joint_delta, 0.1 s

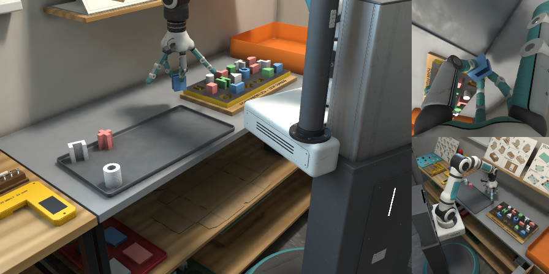R joints -26 22 105 -1 51 32, 531 230 916, 3 0 -100, 100 -9 3, 30, tips 0 -23 147, 110 -36 132, 14 19 147, -13 19 146, -109 -35 133. Torso joints 604. Base. Camera -677 764 1410, 78 -41 -48, -47 -88 -2

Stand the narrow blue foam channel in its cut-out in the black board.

R541512483492504649498t500502499i500500500m499499500r501499500l499500499 B500500500
